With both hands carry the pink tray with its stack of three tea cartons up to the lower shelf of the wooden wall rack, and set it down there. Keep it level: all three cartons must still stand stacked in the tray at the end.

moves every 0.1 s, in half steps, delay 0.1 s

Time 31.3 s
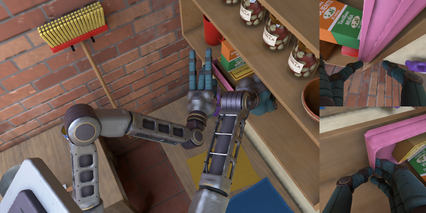C559 R587778421551567554462462584000t500488731i537506732m500516735r463501730e501733271 L530794457530512594526594480067t500549732i537336706m500454734r463335706e415716361

L498496496
Lm500500501
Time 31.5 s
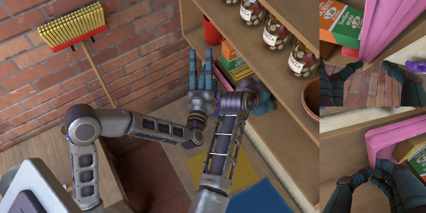C559 R586778421551567554461462584000t500488731i537507732m500516735r463501730e501732271 L530794457531512594526594480067t500549732i537336706m500454734r463335706e415716361

hold
hold
R496496495m500476488
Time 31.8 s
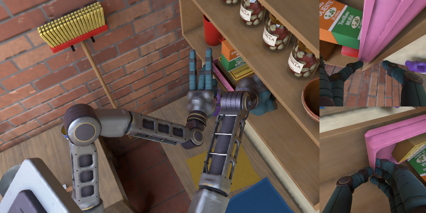C559 R587778421551567554461462584000t500488731i537507732m500516735r463501730e501732271 L530794457531512594526594480068t500549732i537336706m500454735r463335706e415716361

L498496496m500499500
hold
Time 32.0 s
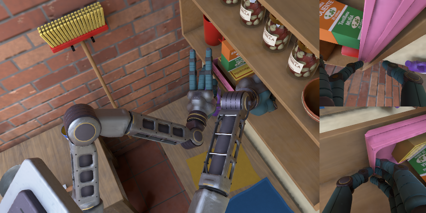C559 R586779421551567554461462584000t500488731i537507732m500516735r463501730e501732271 L530794457531512594526594480067t500549732i537336706m500454735r463335706e415716361

hold
hold
R498504496t500507497i500495498m500488495 L496494495t500505500m500495500
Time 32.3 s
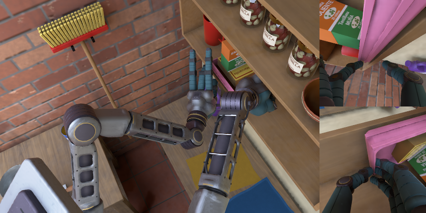C559 R586778421551567554461462584000t500488731i537507732m500516735r463501730e500732270 L530794456531512594526594480068t500549732i537336706m500453735r463335706e415716361

R498510496t500501500i500499500m500499500 L492494493t500511500m500490500
R498508496t500499500i500501500m500501500r500501500 L489496491m500490500
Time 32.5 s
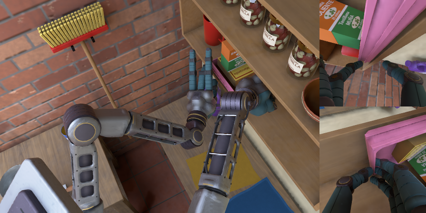C559 R586779421551567554462462584001t500488731i537507733m500516735r463501730e500732270 L530794456531512594526594480073t500551732i537336706m500450735r463335706e415716361

Rt500498500i500501500m500501500r500502500 L487496490m500494500
Rt500498500i500502499m500501499r500503500 L479496488
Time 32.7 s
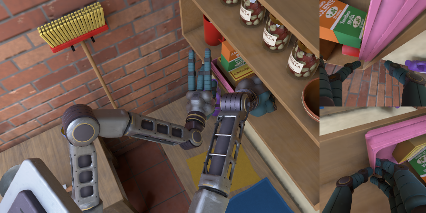C559 R586780421551567554461461584004t500487732i537509733m500518736r463501730e501732270 L529794456531512594526594480086t500558732i537336706m500444735r463335706e414716360

R496494495t500497499i500502499m500502499r500504500 L472496484
R486484489t500490500i500510501m500508499r500513502 L461496479
